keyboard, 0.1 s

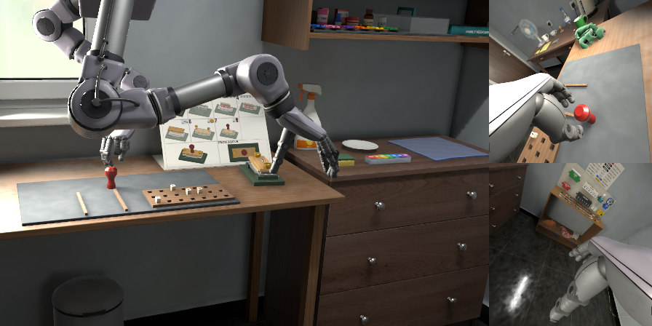R 140 341 1108, 0 100 0, 99 0 15, 96, tips 15 -12 123, 26 105 124, 5 106 125, -16 106 122, -40 102 103. L -373 512 1653, 0 100 0, 40 0 91, 46, tips 15 -16 124, 23 -77 125, 5 -77 125, -11 -41 66, -27 -38 60. Base. Camera 1413, 2 29 96, 100 -6 0

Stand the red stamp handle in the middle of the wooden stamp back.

L> a2 e1
